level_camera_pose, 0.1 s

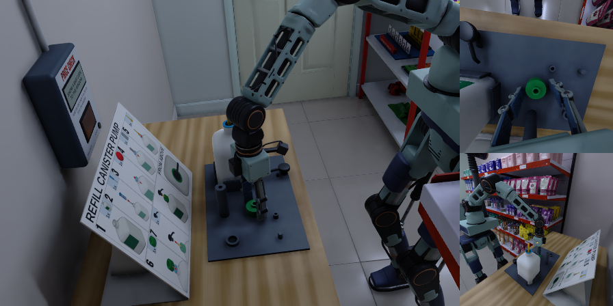R -12 771 791, 1 100 0, 43 0 -90, 64. Camera 804, -6 60 80, 100 10 0
R497693448501600500543500410064

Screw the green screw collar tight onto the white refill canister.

hold
